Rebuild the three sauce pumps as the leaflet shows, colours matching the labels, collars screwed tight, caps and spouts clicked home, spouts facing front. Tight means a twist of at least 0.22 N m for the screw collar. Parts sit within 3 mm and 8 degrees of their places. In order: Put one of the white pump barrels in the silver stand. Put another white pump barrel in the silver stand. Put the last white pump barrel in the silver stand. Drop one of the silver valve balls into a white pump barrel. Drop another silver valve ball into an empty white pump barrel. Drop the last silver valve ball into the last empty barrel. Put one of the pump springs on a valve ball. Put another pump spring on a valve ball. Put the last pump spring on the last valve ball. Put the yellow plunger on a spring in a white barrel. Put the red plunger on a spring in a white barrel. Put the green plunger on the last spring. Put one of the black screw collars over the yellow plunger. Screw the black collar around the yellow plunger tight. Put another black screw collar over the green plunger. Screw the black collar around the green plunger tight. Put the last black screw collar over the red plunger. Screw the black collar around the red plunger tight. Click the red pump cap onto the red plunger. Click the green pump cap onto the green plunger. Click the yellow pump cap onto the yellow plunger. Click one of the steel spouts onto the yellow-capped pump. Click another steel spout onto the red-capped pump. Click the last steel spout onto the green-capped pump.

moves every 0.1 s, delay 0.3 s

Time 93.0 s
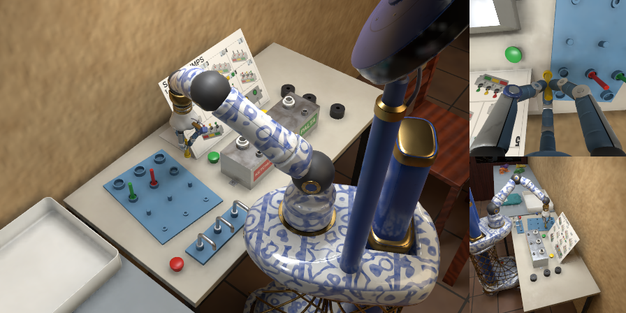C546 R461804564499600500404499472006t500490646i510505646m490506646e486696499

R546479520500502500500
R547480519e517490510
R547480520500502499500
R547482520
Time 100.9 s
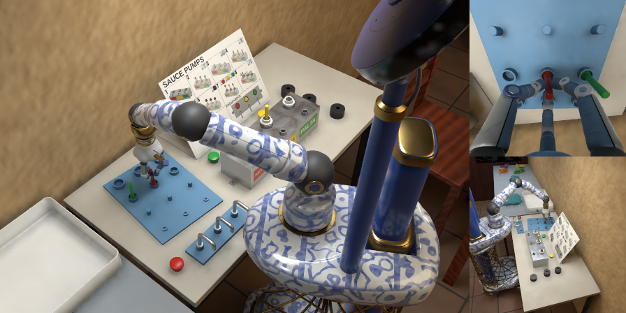C546 R429820542500600500402500479009t500489647i512507647m488507647e472714487

Ri493496496
R500498500t500507496i491495495m509495495
R501488500t500513493i484491490m517490490
R504478501t500520488i476486482m524486482
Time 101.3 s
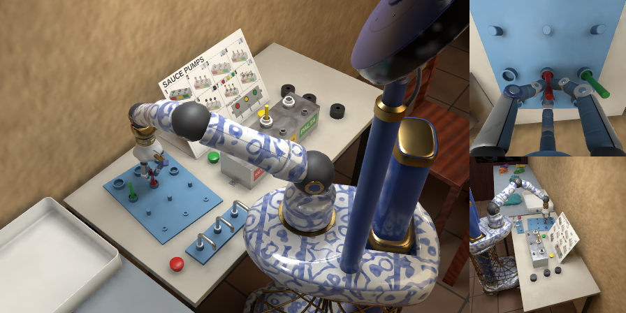C546 R429820542500600500402500479008t500490646i511506646m489506646e472714487

R516472505500501500500i475486482m524486482
R530470510m524486482
R541470513500501500500
R546471514500502499500e521471500
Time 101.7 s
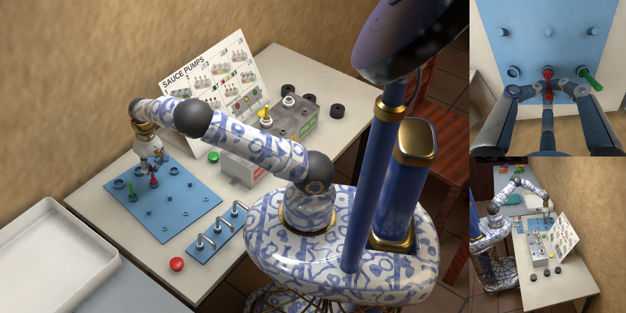C546 R431813542500600500402500479006t500491646i511506645m490506646e475709487

R548473515500502499500e522473500
R548474515e523475502
R549475515500502499500
R550476515
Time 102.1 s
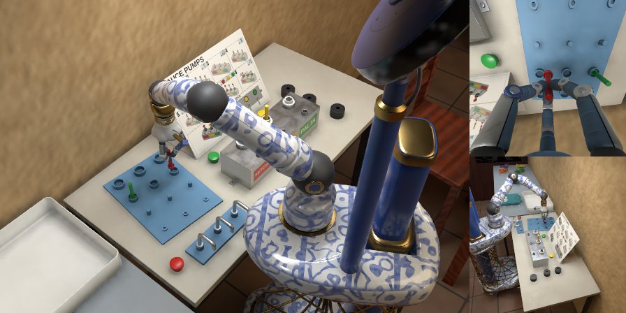C546 R449801548499600500402500481006t500491646i510506645m490506646e484696487

R550477515500502499500
R551478516
R551479516500502499500e524484506
R551481516e522487506
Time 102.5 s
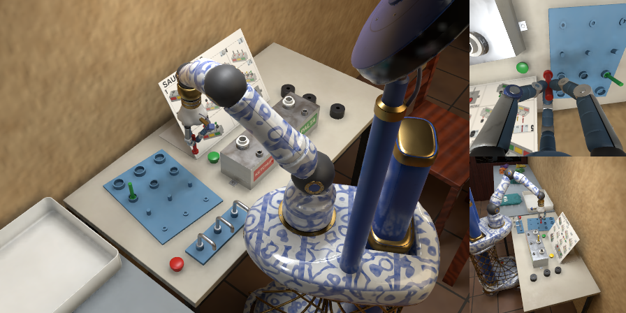C546 R470791554499600500401499484006t500491646i510506645m490506646e495686489

R551485516500502499500e521489508
R550490516e518491510
R538499512500501499500
R523506508
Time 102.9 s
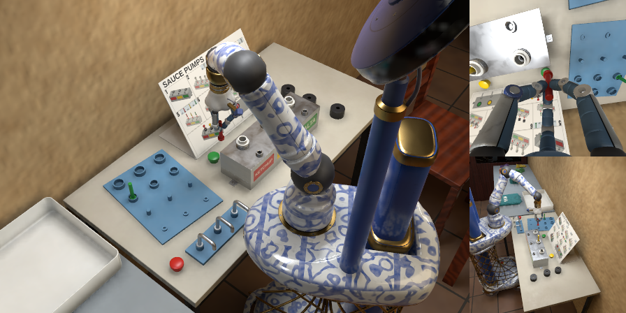C546 R491783561499600500401499486006t500491646i510506645m490506646e506679492

R511506503
hold
hold
R499500501
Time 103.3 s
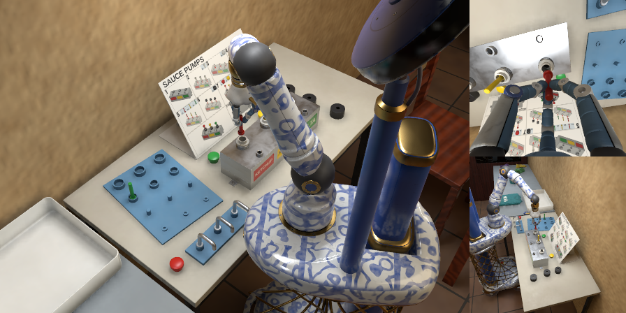C546 R502784565500600500401500487006t500491646i510506645m490506646e509678496

hold
hold
hold
R500506501500500501500
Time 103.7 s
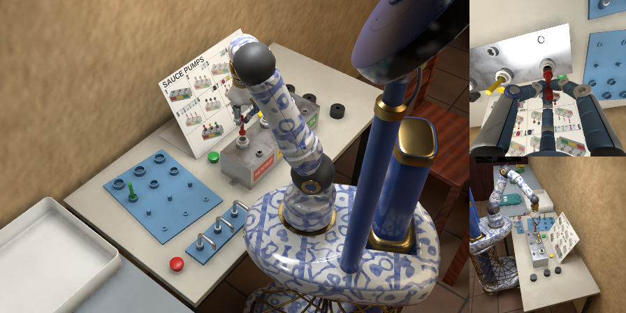C546 R502784565500600500401500487006t500491646i510506645m490506646e508678496

R501513501
R501516501499500501500
R500514500
R500513500
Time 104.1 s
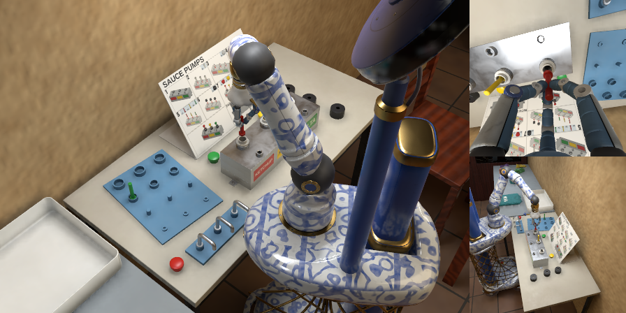C546 R503787565499600500401499487006t500491646i510506645m490506646e508679497

R500512500
R500513500
R500516500
R500517500
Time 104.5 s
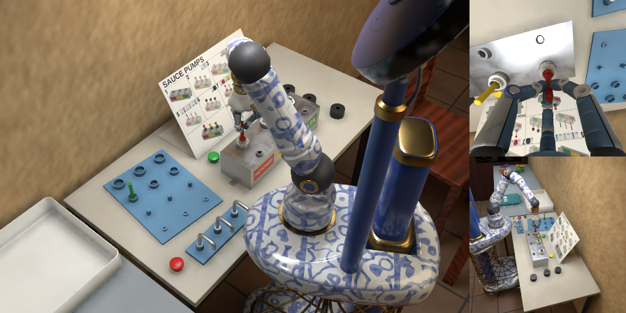C546 R503792565499600499401499487006t500491645i510506645m490506645e506681500

R500515500
R500511500
hold
hold
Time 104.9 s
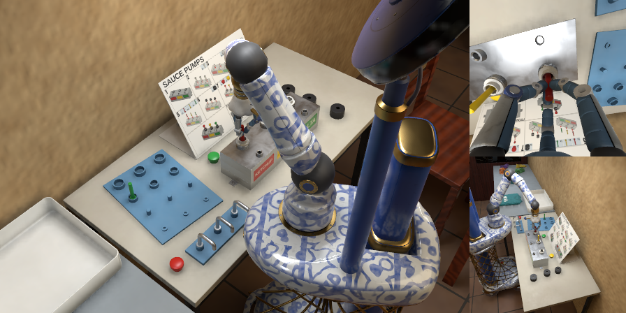C546 R503796566499600499401499487005t500491645i510506645m490506645e504682502

R499504500t500510495i487493493m513493493
R499501500t500501500i499500500m501500500
Rt500499500i501500500m499500500
R499502500t500499500i501501500m499501500
R499501500t500498499i501501499m499501499
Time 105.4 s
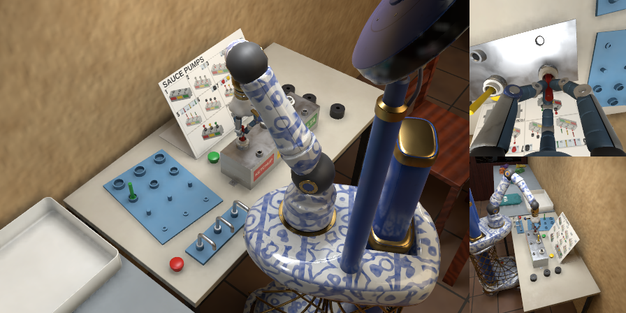C546 R503796565499600499401499487007t500490646i511506645m490506645e505682502

R500496500t500498499i501501499m498501499e498500497
R500484500t500489500i508505500m492505500
R498473499t500486501i511507501m488507501
R489467495t500488501i509506501m491505501
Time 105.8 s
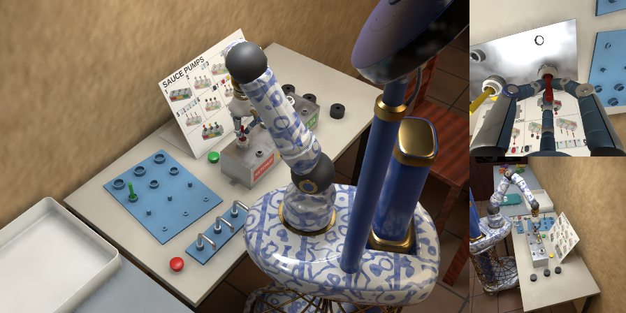C546 R503796565499600499401499487012t500488645i513507645m488507645e504682502

R478469491i505503501m494503501
R463479485m498501501
R453491481500499499500e489503481
R449500479t500499500e482508483
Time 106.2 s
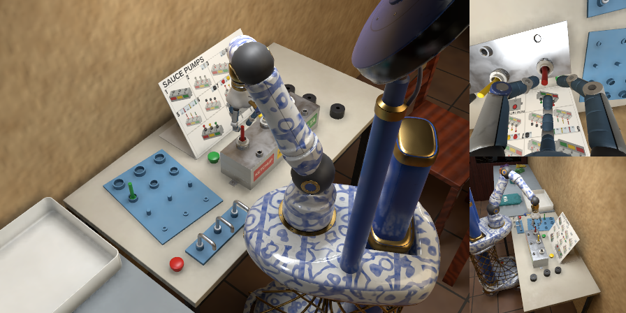C546 R498783563499600500401499487036t500474646i523513646m478513646e509678495

R448505478500499500500e480510485
R449508479e479512488
R449510479500499501500e478514489
R449512479
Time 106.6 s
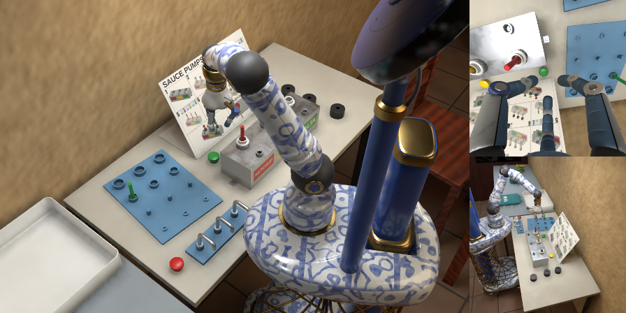C546 R478782555500600500401500486038t500473646i523513646m477513647e503681487

R450514479500499501500
R451515479
R451516480500499500500
R451517480
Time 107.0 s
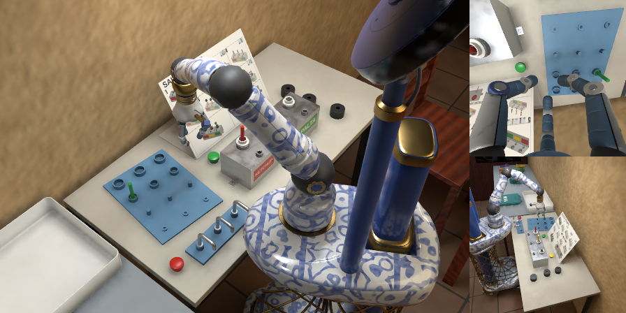C546 R457787546500600500401500485038t500473646i523513646m477513647e493687483

R451519480500499501500e475526493
R452520480e476528494
R453522481500499501500e477530496
R455525482
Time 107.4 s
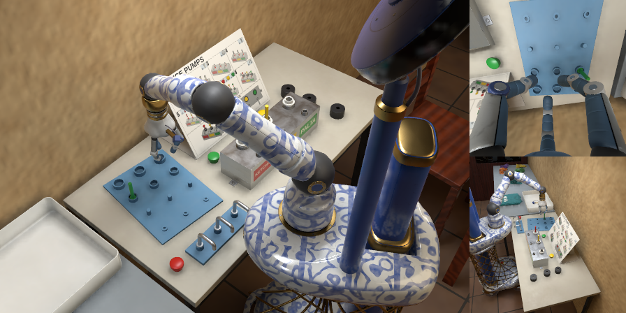C546 R437794537501600500401501484038t500473646i523513646m477513647e483697480

R459526484500499501500
R471524489
R483520494
R493512498
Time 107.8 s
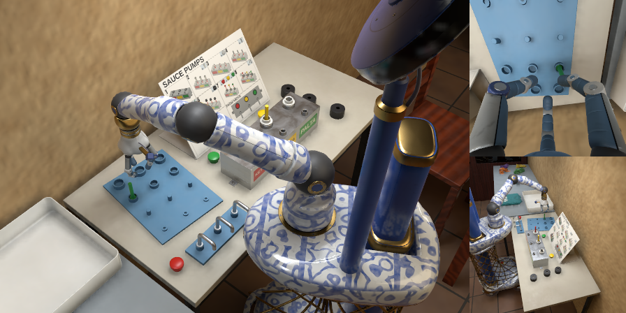C546 R418804529501600500402501482038t500473646i523513646m477513647e473710479

hold
hold
hold
hold
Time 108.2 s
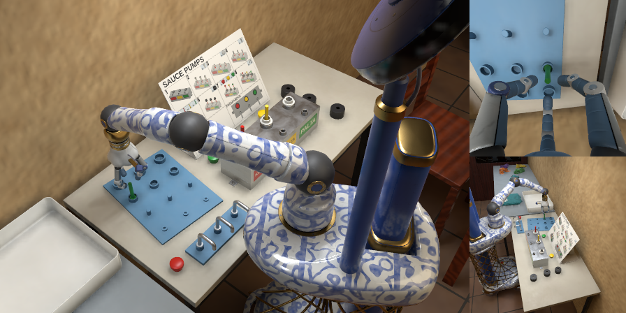C546 R413810527500600500402500482038t500473646i523513646m477513647e471715479

R500506500t500502500i498499500m503499500
R500512500t500504500i496498500m504497500
R500519500t500504500m504497500
R500521500t500504500i496498500m504497500
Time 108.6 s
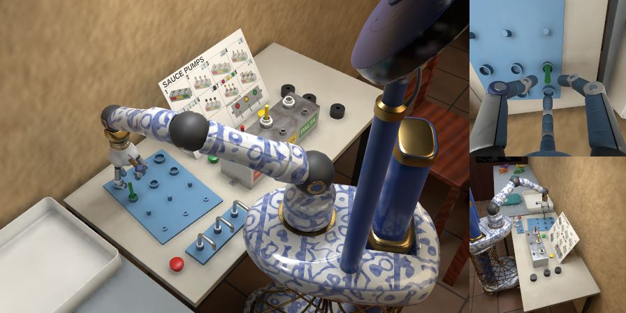C546 R413811527500600500402500482038t500473646i523513646m477513647e471715479

R500519500t500504500i496498500m505498500
R500513500t500504500i496498500m505498500
R500506500t500504500i496498500m505497500
Rt500504500i496498500m505497500
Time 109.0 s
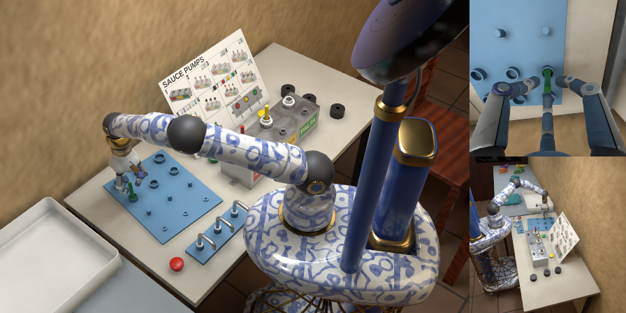C546 R413819527500600500402500482027t500478646i519511646m482510647e469719480

R500500500t500504500i496497500m505497500
Rt500504500i496497500m505497500
Rt500504500i496497500m505497499
Rt500504500i496498500m505497499
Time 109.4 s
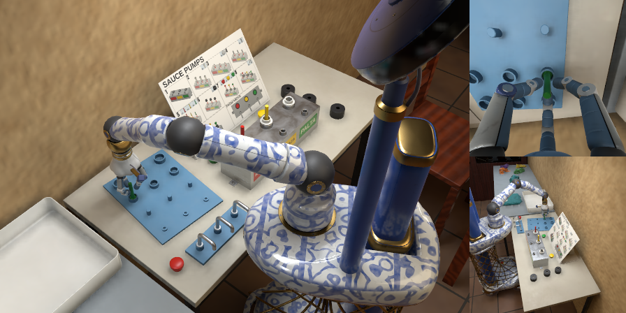C546 R413820527500600500402500482016t500483646i514509647m488507647e469720481

Rt500499500i498499500m501499500
Rt500503498i496498497m505497497
Rt500505497i493496495m508495495
Ri493496496
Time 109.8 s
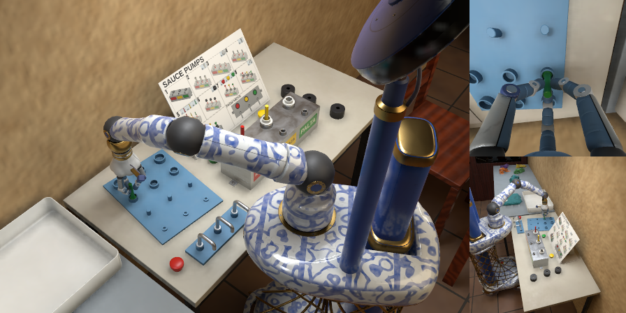C546 R413820527500600500402500482010t500486647i512507647m491506647e469720480

R500498500t500507497i491495496m509495495
R501488501t500514493i484491490m517491489e502495497
R505478503t500520488i476486482m524486481e505488496
R518476511500501500500i476486482m524486481e509480500
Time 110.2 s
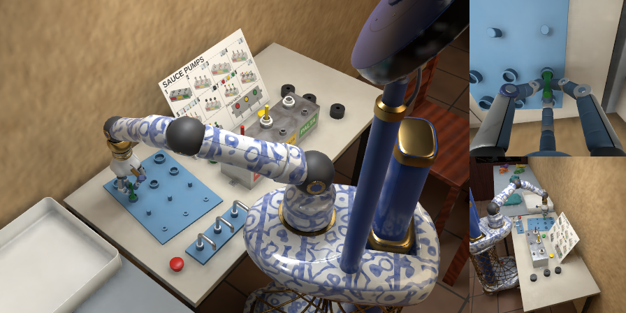C546 R413820527500600500402500482008t500486646i511506646m492505646e469720480

R532478521i476486482e513475505
R542481528500502500500t500519489e514474509
R545482530e515475511
R546483531500502499500e515477513
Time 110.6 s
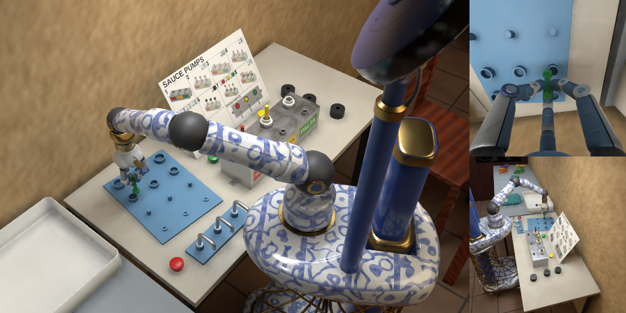C546 R420811532499600500401500483006t500488645i510506646m493505646e472712480

R547485531e515479514
R547485531500502499500e516481515
R547485531e516483516
R547486531500502499500e516485517
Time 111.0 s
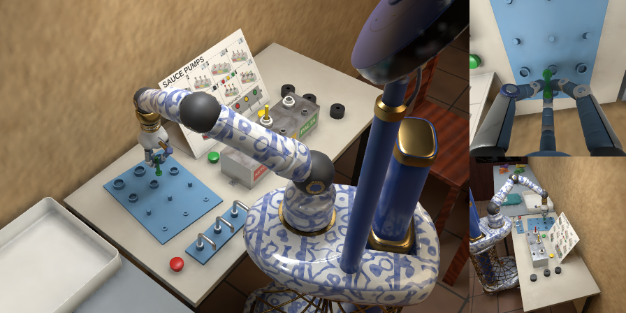C546 R439804545499600500401499485006t500488645i510506646m493505646e479702485

R547486532500502500500e515486518
R547486531500502500500e515488518
R547486531e515490519
R547487531500502499500
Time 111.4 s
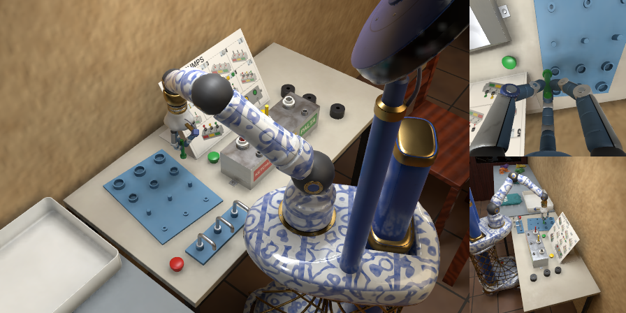C546 R459798558499600500401499488006t500488645i510506646m493505646e486695493

R548487532
R548488532500502499500
R547488531
R547488531500502499500e513500522
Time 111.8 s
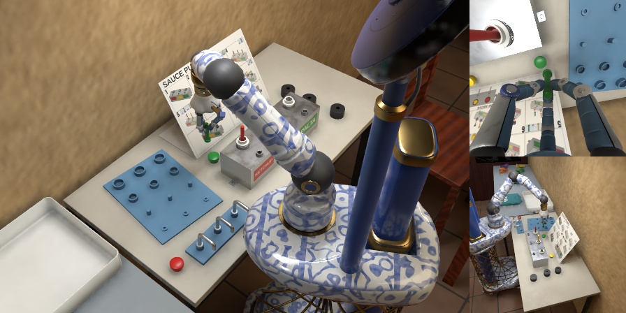C546 R478793571499600500400499491006t500488645i510506646m493505646e493691501

R548489532e512502523
R548489532501502500500m523485482e513503525
R547490532501502500500
R548490531500502500500
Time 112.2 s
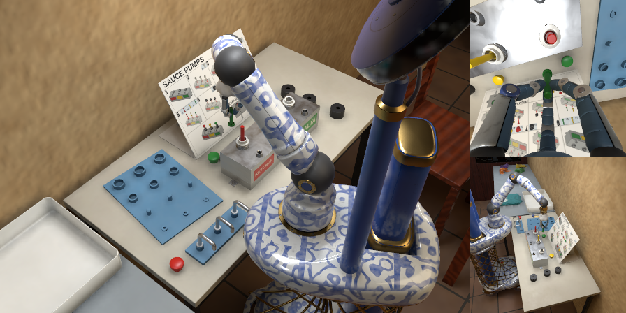C546 R498788585500600499400500493006t500488645i510506646m493505646e499690511

R549491532500502499500
R548492531
R547493531501502500500
R547495532501502500500
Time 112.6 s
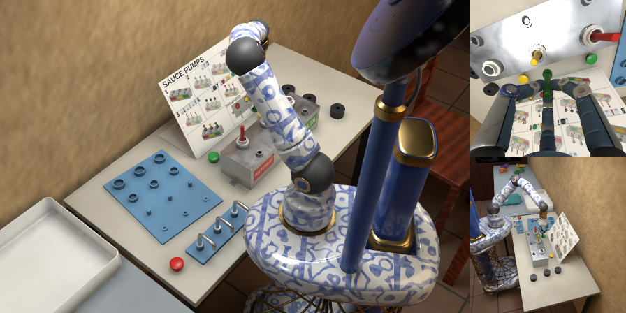C546 R518784598500600499400500496006t500488645i510506646m493504646e506692523

R545499530500502500500e520517531
R535504523e515517525
R524508515
R511506507
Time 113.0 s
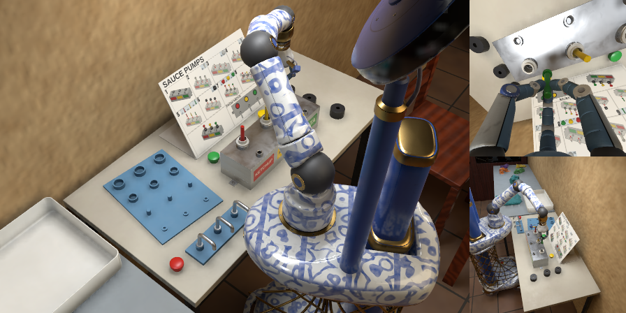C546 R537782611500600499400500498006t500488645i510506646m493504646e515698536

hold
hold
hold
R500500500501500500500
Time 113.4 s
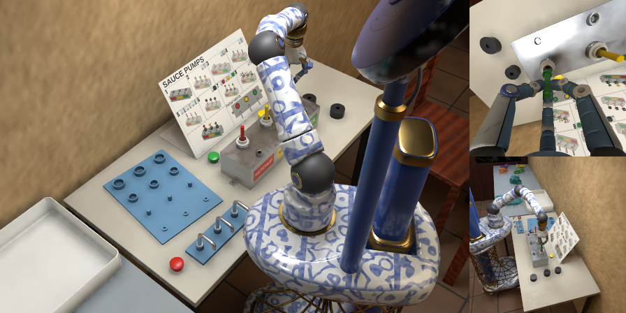C546 R544784615499600499400499498006t500488645i510506646m493504646e518701541

hold
hold
R499507500
R499515501500500499500
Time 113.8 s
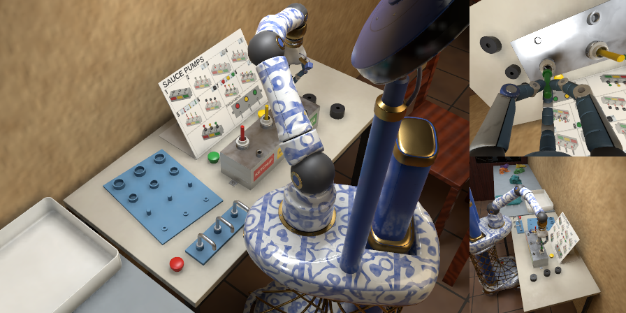C546 R544784615500600500400500498006t500488645i510506646m493504646e518701541

R499517501
R499516500
R500515500
R500515500
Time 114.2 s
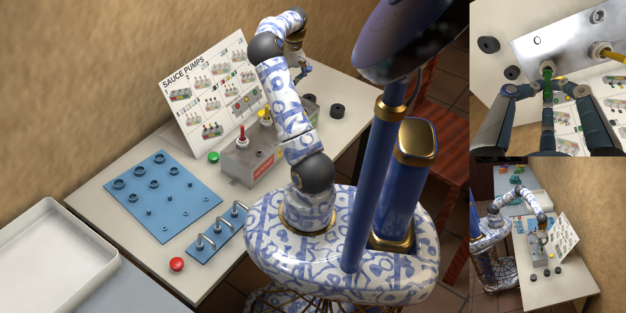C546 R543789616500600500400500498006t500488645i510506646m493504646e517703542

R500517500
R500517500
R500512500
hold
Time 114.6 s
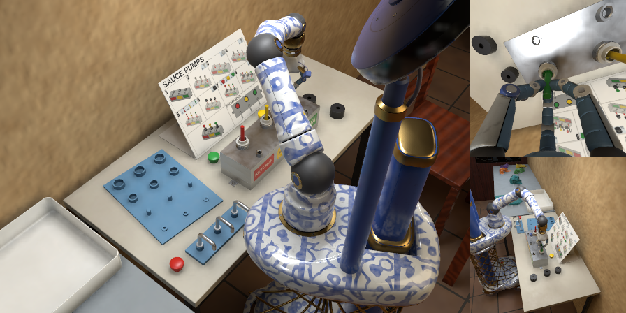C546 R543794616500600500400500498006t500488645i510506645m493504646e517704543

Rm524486481
hold
Rt500514493i481489488m519489487
R500504500499500500500t500505498i493496497m507496497
R500502500t500499500i501500500m499500500
R500502500t500499500i501501500
Rt500498500i501501500m498501500
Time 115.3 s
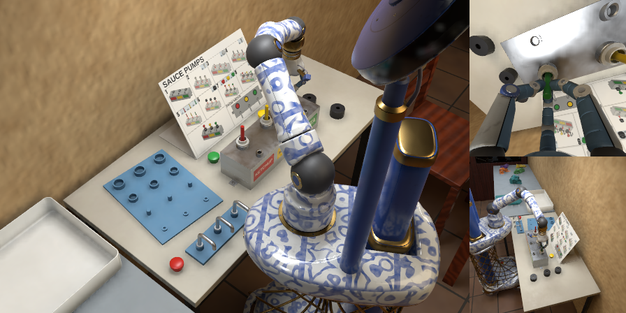C546 R543796616500600500400500498006t500487646i510506646m493505646e517705544

R500500500i501501500
R501496500t500494500i505503500m493504500
R501487500t500487500i510506500m487508500
R500477499t500483500i514508500m483510500
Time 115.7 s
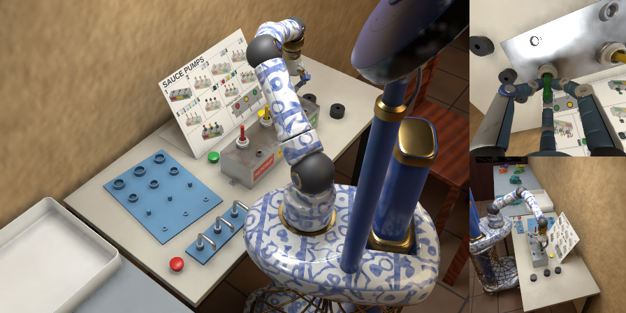C546 R543796616500600500400500498011t500484646i512507646m491506646e517705544

R496469497t500481501i517510501m482510501e498489490
R491467494t500482501i517510501m482510501e495487487
R481473488t500483500i517510500m483510500
R473483483t500490500m488507500
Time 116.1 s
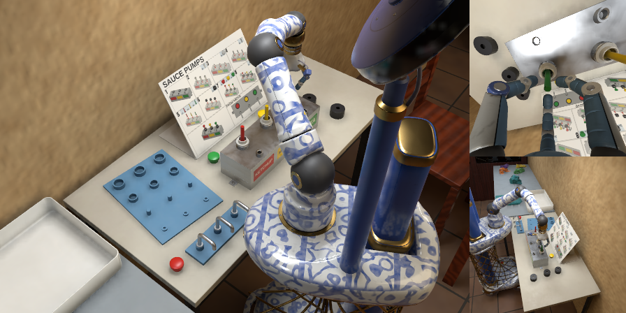C546 R543788615500600500400500499045t500467646i525515646m475515646e517702541

R474492483i507504500
R481497488
R491499494
hold
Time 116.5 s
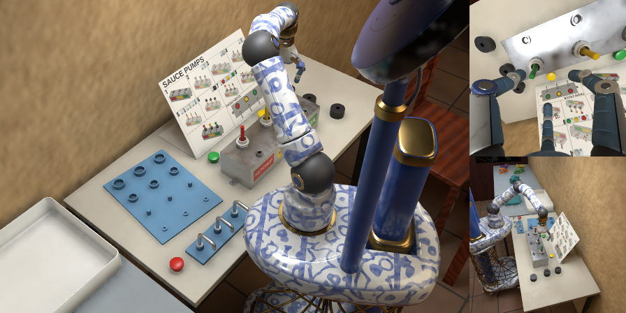C546 R534780609501600500400501498079t500452647i541524646m459524647e513696533

hold
hold
B499499498
B496495492
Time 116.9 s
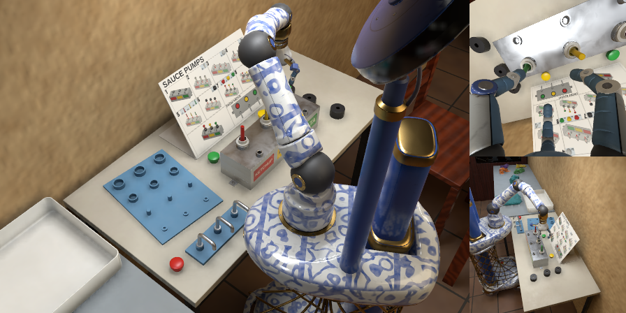C546 R531780608501600500400501498081t500452647i542524647m458524647e512695532

B492489483
B488483474
B485479465
B481475458
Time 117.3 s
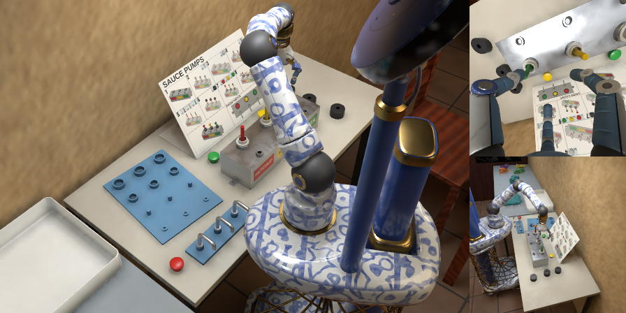C546 R536779610501600500400501501081t500452647i542524647m458524647e515695535

B478471452
B475467447
B473465443
B473465442
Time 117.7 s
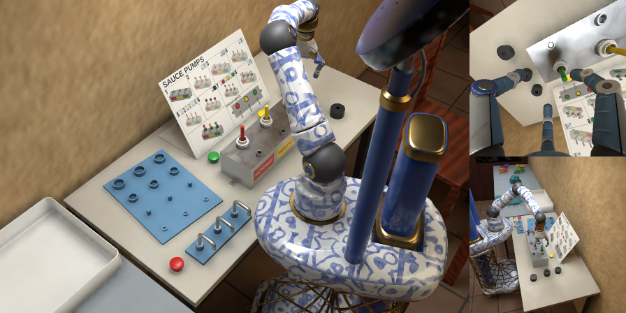C546 R561780621501600500401501512081t500452647i542524647m458524647e531695548

B473465442
B473466443
B474467445
B476469449
